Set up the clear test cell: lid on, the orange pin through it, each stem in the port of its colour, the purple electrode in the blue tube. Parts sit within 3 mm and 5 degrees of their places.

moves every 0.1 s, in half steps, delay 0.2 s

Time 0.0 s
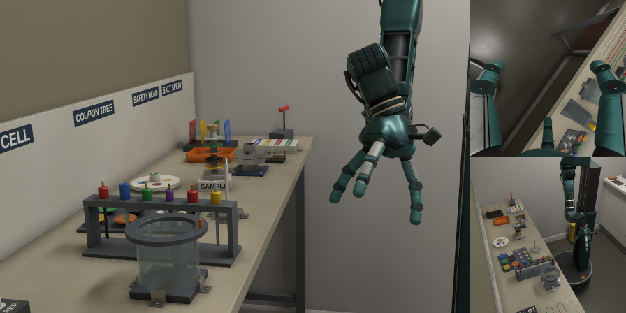C513 R555572470465586463407464505148t500416653i573542653m427542653e583549544

hold
B503500504
B509500514
B518500528
B528501541
R496500501 B536502553
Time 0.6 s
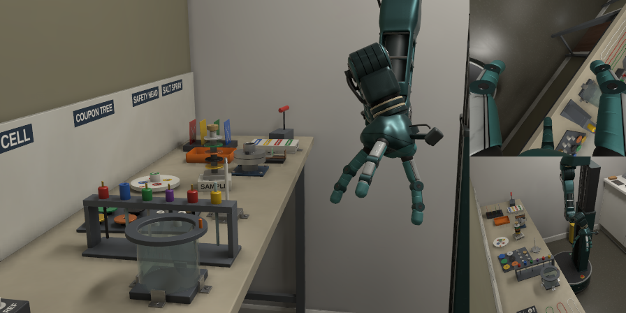C513 R556572469466586462407464502148t500416653i573542653m427542653e582549544

B542502563
R498500499 B547503570
B551503575
B552504577
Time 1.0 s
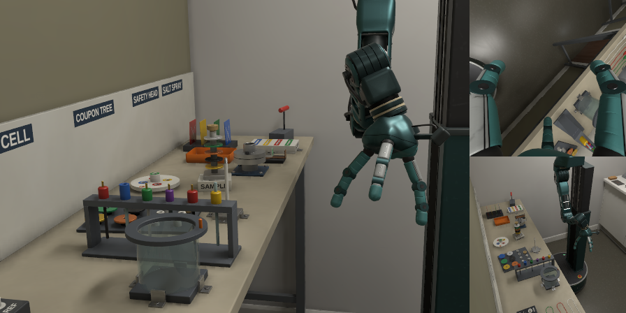C513 R557572465473586457407464488148t500416653i573542653m427542653e573549544

B551504576
B549504573
B546503566
B540502557
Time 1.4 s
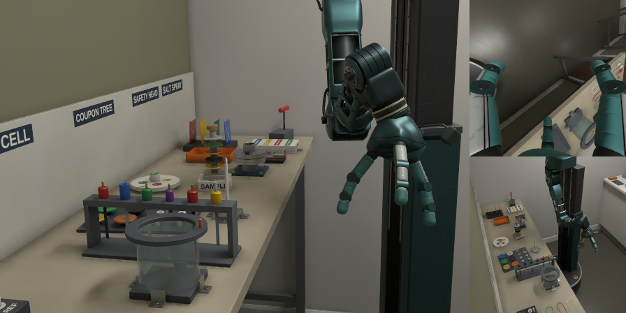C513 R562572460483586452413464467148t500416653i573542653m427542653e559549540

B533502547
B525501537
B516501523
R503500500 B506501509
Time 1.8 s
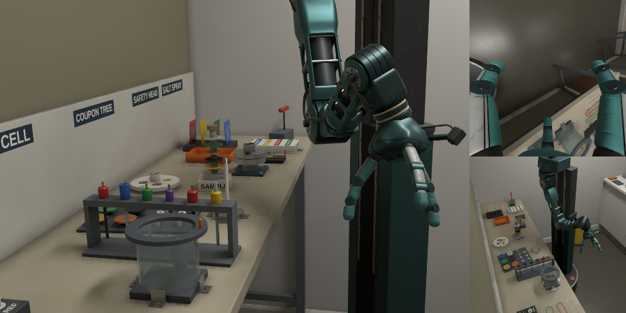C513 R565572456491586450419465453148t500416653i573542653m427542653e549549534

R501500501
hold
hold
hold
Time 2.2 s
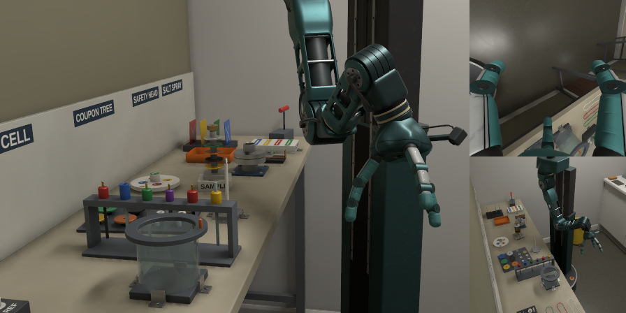C513 R565572455493586450421464451148t500416653i573542653m427542653e546549533

hold
hold
hold
hold
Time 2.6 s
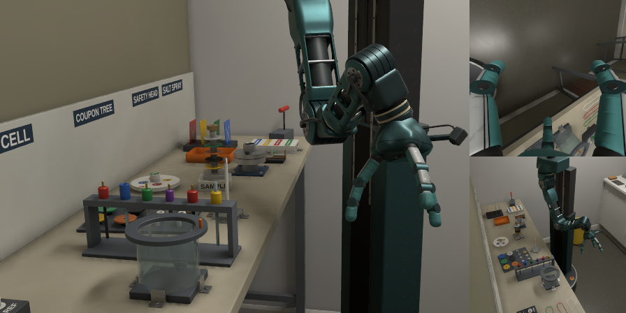C513 R565572456493586450421464451148t500416653i573542653m427542653e546549533

R489492500496504496500t500505500i495497500m505497500 B500500500
R472482500492510491500t500511500i491495500m509495500
R446468499485522481500t500511500i490494500m510494500
R422454497482532473500t500509500i491495500m509495500
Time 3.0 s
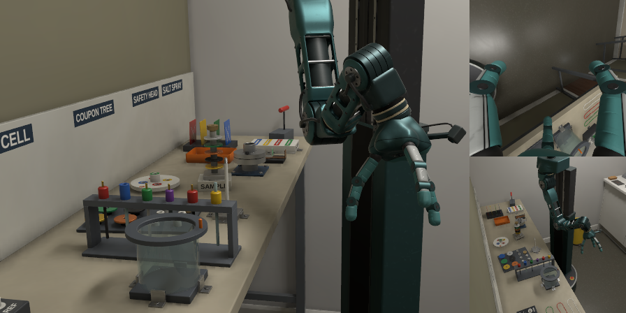C513 R565572455493586449420465452148t500417653i571541653m429541653e546549533

R404438496481540469500t500506500i491495500m509495500
R394428494482546467500t500505500i491495500m509495500
R390426493488550470500t500505500i491495500m509495500
R388426494493552473500t500507500i491495500m509495500
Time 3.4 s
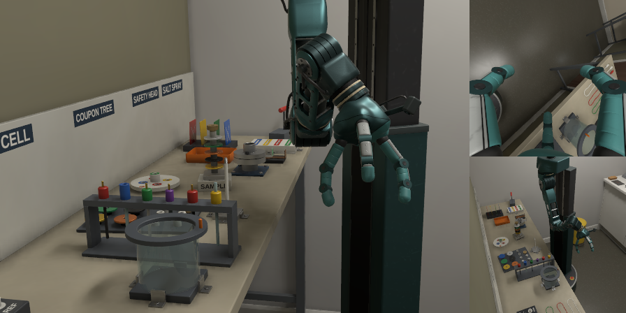C513 R547560455496579439405478478117t500431653i557533653m443533653e539551538

R390426498496554476500t500508500i490494500m510494500
R390430504499552479500t500508500i490494500m510494500
R388436517497552480500t500508500i490494500m510494500
R386442532496550482500t500508500i496498500m504498500
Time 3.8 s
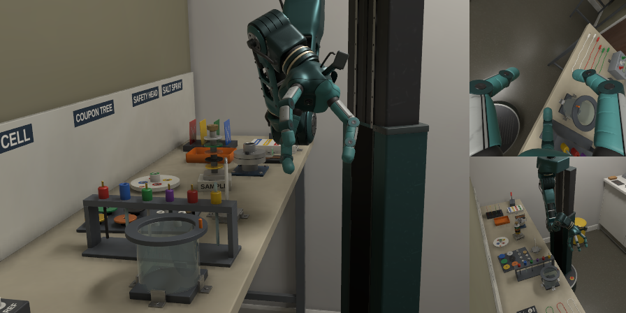C513 R523544454488578438401498517094t500440653i546526653m454526653e529549535

R387450551493546484500t500508500i495497500m505497500
R390458565493544487500t500509500
R394468575493542490500t500502499i496497499m504497499
R398472579493542493500t500510498i485492496m515492496
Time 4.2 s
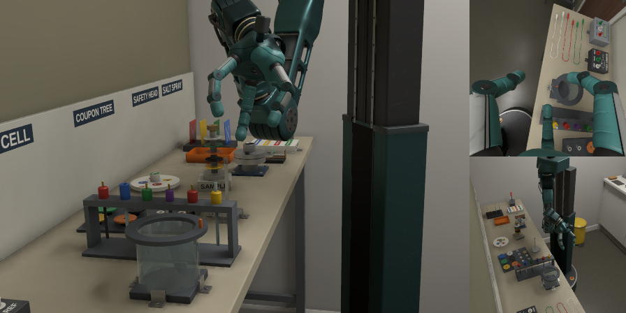C513 R499533462477578442414512549075t500450653i538522653m462522653e518545533

R401478585494542494500t500505500i500500499m500500499
R402482589494542494500t500507499i495497499m505497499
R407488593494540494500t500499501i507504502m493504502
R411492598497538494500
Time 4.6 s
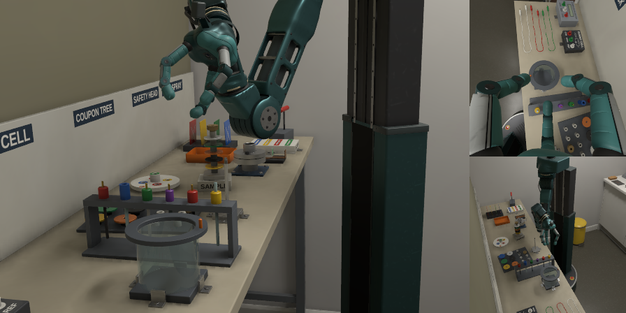C513 R477527479465577447434519572059t500459652i531518651m469518651e509545540

R415496602499538496500
R419498606499540496500
R426502611500540494500
R432502613500540494500
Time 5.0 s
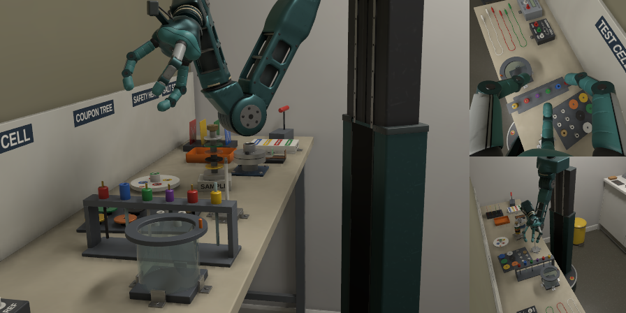C513 R458526500455577456457524587067t500458653i536521653m464521653e502545550

R440504616500542494500
R446506619499542493500
R453512624500542492500
R460516625500542489500
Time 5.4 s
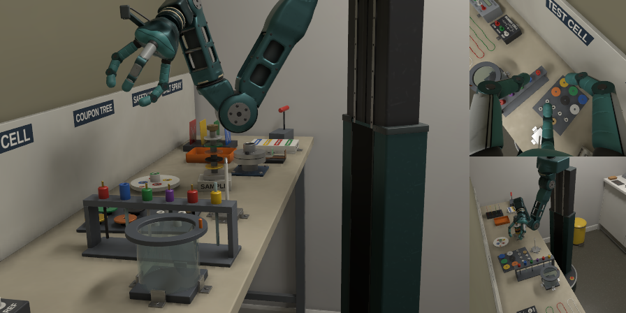C513 R444526525447579470486527595067t500458653i536521653m464521653e499545562

R467522627500542486500
R471528625499542484500
R480538626497540480500
R487544624495540477500
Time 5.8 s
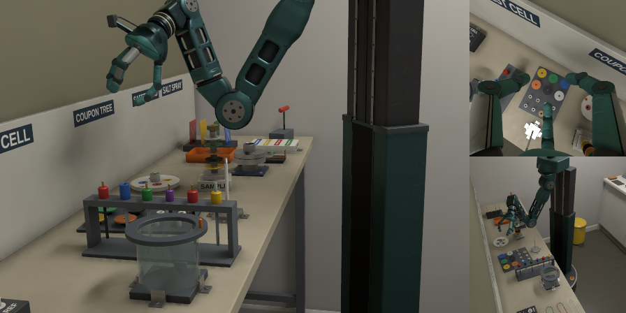C513 R436530553448584485517527595067t500458653i536521653m464521653e498545573

R495552622493540473500
R504560619493542470500
R511568615491542467500
R515576608489544466500
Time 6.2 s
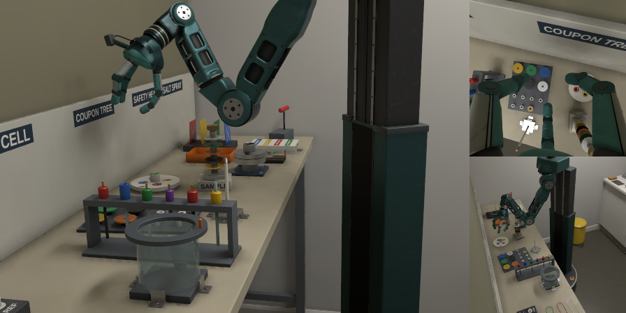C513 R434541579461592494548526584067t500458653i536521653m464521653e501545582

R517586601491546464500
R517594589492546463500
R512602572498546469500
R508602554503544475500
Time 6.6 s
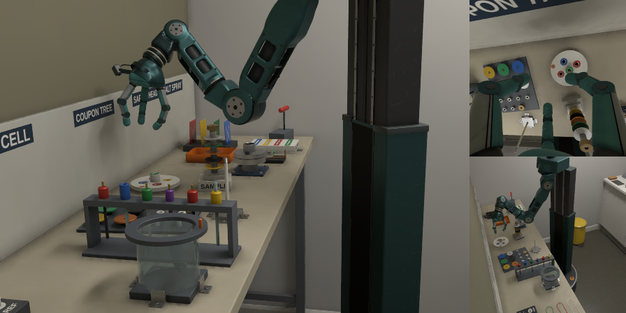C513 R438558602485599495578515561067t500458653i536521653m464521653e504545589

R504586533506536486500
R501562518509526494500
R500536506507514499500
R499516501504506501500
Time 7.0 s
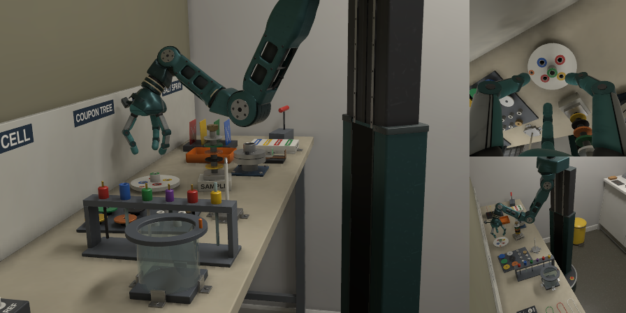C513 R440577612500600498593501536067t500458653i536521653m464521653e507547589

R499504501501502501500
hold
hold
R500500497
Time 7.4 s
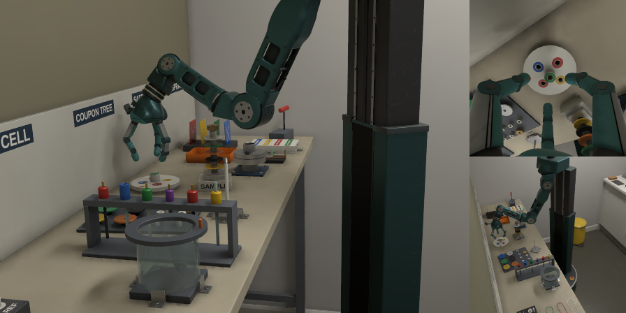C513 R440581613500600500595500531067t500458653i536521653m464521653e509548587

hold
hold
R501514501t500506500i495497500m505497500
R504528504500502500500t500512500i490494500m510494500
R507544504t500512500i489494500m511494500
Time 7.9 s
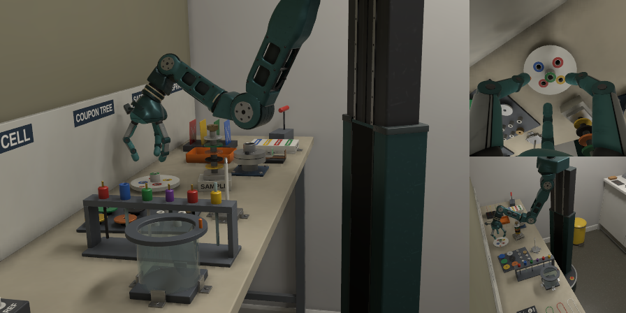C513 R440581613500600500595500532067t500458653i536521653m464521653e509548587

R506550503t500513500i489494500m511494500
R504550501t500513500i489494500m511494500
R501542501t500509500
R500528500t500507497i490494496m510494496
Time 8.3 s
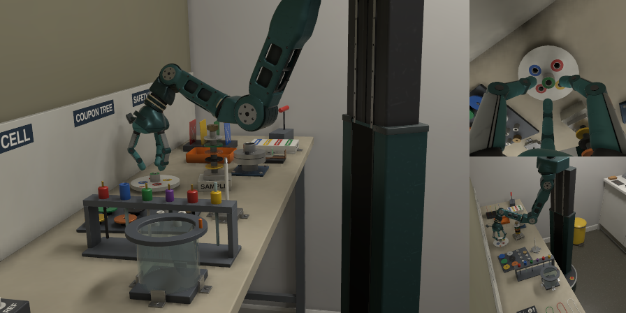C513 R441589613500600500595500531041t500472653i525515653m475515653e512550586

R500516500t500514493i482490490m518490490
Rt500516492i480488488m520489488
Rt500519490i476486485m523487485
Rt500521489i474485483m525485483
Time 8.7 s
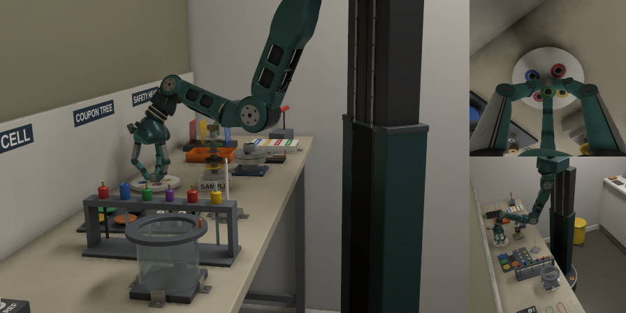C513 R441595613500600500595500531022t500481651i517510651m484509651e513550585

Ri473484482
R501500499t500521489m526485483
R501488499
R500472500t500518490i476486484m523487485
R497446503500498500500t500515493i480488488m518489489
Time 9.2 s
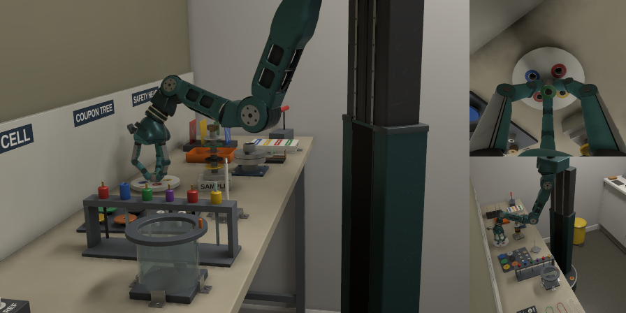C513 R441595613500600500595500531020t500482651i517510651m484509651e513550585

R497422500500494503500t500517492i477487486m521488487
R494394494503482514500t500519490i475485483m524486485
R493376487505468526500t500520489i474484482m525486484
R493376473509458533500i474485483m524486484
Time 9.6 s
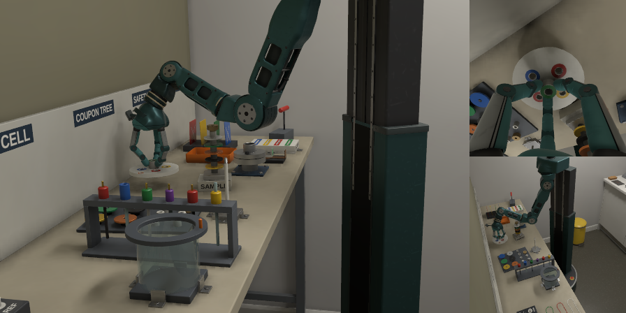C513 R440583613498600500594502534020t500482651i517510651m484509651e511549586

R492388457514454534500
R490404429516450534500t500519490
R485418404518448530500
R486436385517450523500i475485484m523487485
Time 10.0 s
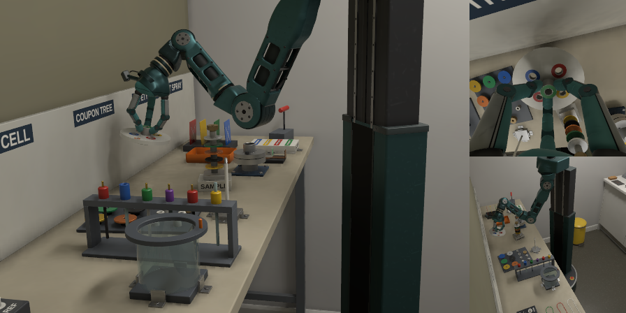C513 R438558607474596504577518561020t500482651i517510651m485509651e510548588

R489450377514454517500
R495462371510456513500
R501470368507458510500
R506476369504460507500
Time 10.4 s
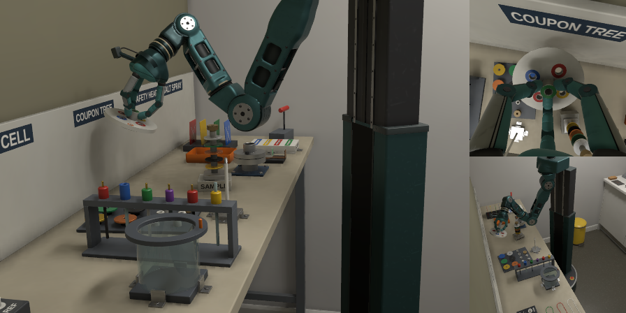C513 R435546582457590503547519586020t500482651i517510651m484509651e507548582

R511484367503462506500
R516492367500464503500
R525500367500466500500
R533506370500468497500
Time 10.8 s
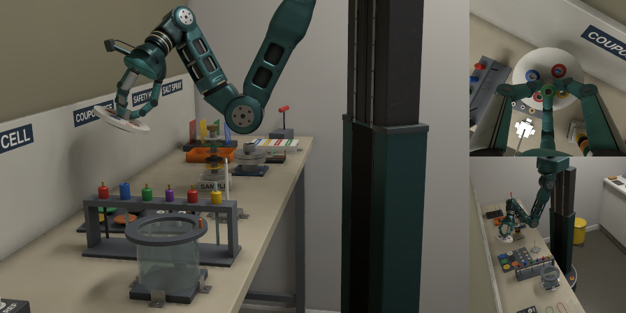C513 R436542554453588494520517596020t500482651i517510651m484509651e504548573

R539512373502468493500
R546518378503470492500
R551524381503470489500
R556528382504472485500
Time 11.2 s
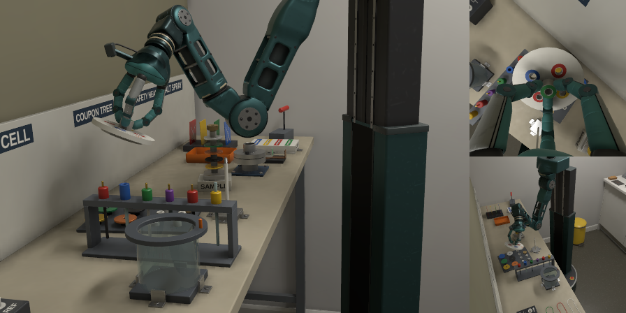C513 R442543530458590485500516599020t500482651i517510651m484509651e504548562

R554530383507472482500
R553528388509472480500
R550524396512472480500
R539518420510478482500
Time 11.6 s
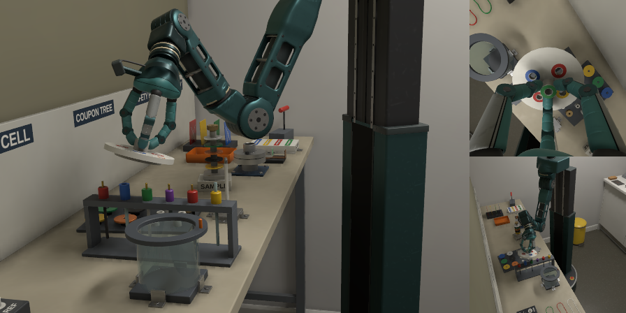C513 R455550501473595483479512597020t500482651i517510651m484509651e506547551

R529510444509482486500
R516504471506490492500
R507498487501496496500
hold
